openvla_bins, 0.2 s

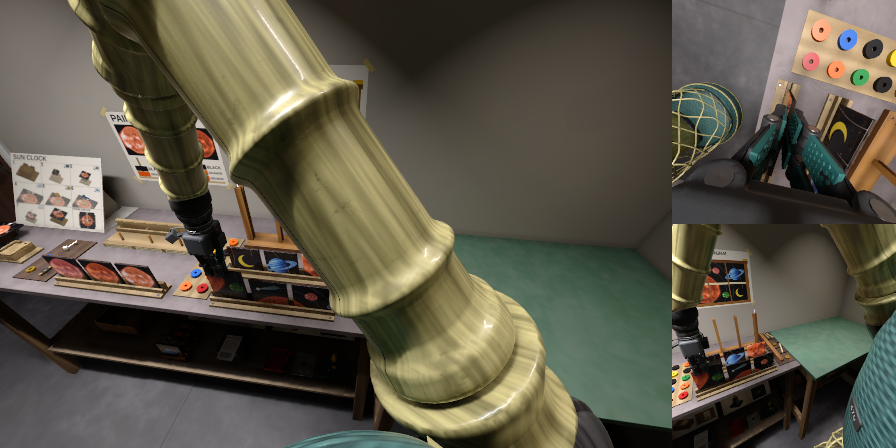R -332 125 718, -3 79 61, 15 -60 79, 7. Base. Head -38 37. Camera 661, 0 -80 -60

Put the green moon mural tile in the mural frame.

129 101 107 128 128 128 0 128 128 128 128 128
